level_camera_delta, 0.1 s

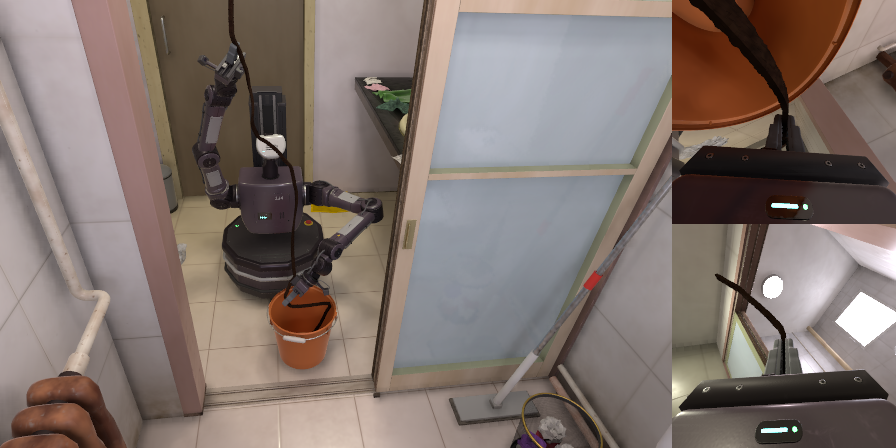R -284 293 1329, 32 -72 -61, -38 49 -78, 4. L -148 1235 1246, -66 69 -28, -8 -45 -89, 5. Camera 1556, 2 56 83, 100 -4 0

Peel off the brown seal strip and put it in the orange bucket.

R500500500500500500497 L497507505499512498502
